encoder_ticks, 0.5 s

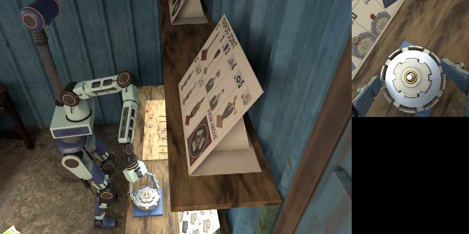R joints 14 68 -59 103 -76 -45 -75, 386 -510 884, 29 -35 -89, -77 -64 0, 122. Torso joints 420. Base. Camera 434 -1378 2135, 9 75 -65, 99 -14 -2
2212,2821,1373,3215,1178,1532,1192,122,420,0,0,2048

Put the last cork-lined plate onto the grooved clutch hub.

2143,2748,1318,3265,1098,1510,1220,138,420,0,0,2048
